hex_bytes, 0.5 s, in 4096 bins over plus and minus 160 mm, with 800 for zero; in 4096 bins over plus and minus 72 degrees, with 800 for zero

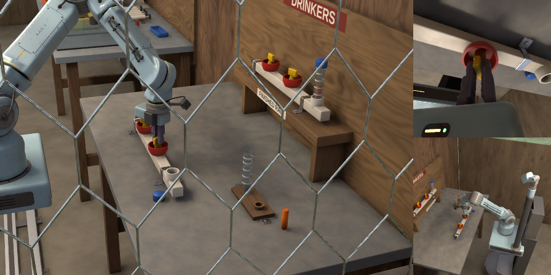R -126 699 1406, 0 100 1, 78 1 -63, 9. Base. Camera 787, 1 44 90, 100 -1 0

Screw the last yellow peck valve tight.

7E27EC8048007FBDCAE9A800800800
